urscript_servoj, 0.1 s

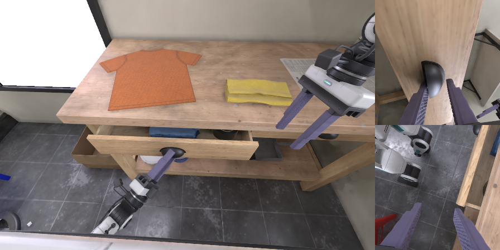R joints 119 58 -120 105 -61 81 -60, 402 -257 238, -18 22 -96, 97 17 -14, 61. L joints -15 20 -28 83 -3 42 -79, 420 78 48, 79 -58 20, -18 9 98, 35. Torso joints 348. Base. Head 3 52. Camera 146 4 588, 62 3 -79, 5 -100 0
servoj([2.0707, 1.0147, -2.0974, 1.8273, -1.0601, 1.4138, -1.0477]) # right
rq_move(133) # right
servoj([-0.2642, 0.3476, -0.4826, 1.4485, -0.0556, 0.7354, -1.3803]) # left
rq_move(186) # left
set_torso([0.348])
set_base([0.000, 0.000, 0.0000])
set_head([0.0529, 0.9064])

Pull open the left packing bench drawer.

servoj([2.0713, 1.0147, -2.0975, 1.8290, -1.0608, 1.4133, -1.0460]) # right
servoj([-0.3259, 0.3608, -0.4805, 1.4804, -0.0510, 0.7669, -1.3767]) # left
rq_move(255) # left
set_base([0.000, 0.000, 0.0002])
